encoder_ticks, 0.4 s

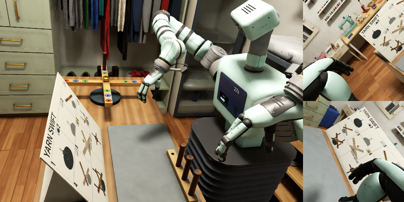R joints 115 64 -83 132 96 -78 98, 418 -57 193, 0 0 -100, 90 43 0, 38, tips 13 14 105, 20 64 106, 6 65 105. L joints 72 126 -33 107 144 -92 44, 381 432 371, 0 0 -100, -100 0 0, 81, tips 13 10 103, 18 -89 104, 3 -90 105. Torso joints 219. Base. Camera 647 684 626, -27 -83 -50, -96 24 13
3353,2771,1098,3548,3142,1160,3162,38,13,14,105,20,64,106,6,65,105,2863,3476,1672,3268,3681,999,2552,81,13,10,103,18,-89,104,3,-90,105,219,0,0,2048

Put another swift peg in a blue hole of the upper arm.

3377,2576,1103,3509,3100,1156,3235,38,13,14,105,20,65,106,6,65,105,2863,3477,1672,3268,3682,999,2552,81,13,10,103,18,-89,104,3,-90,105,219,0,0,2048
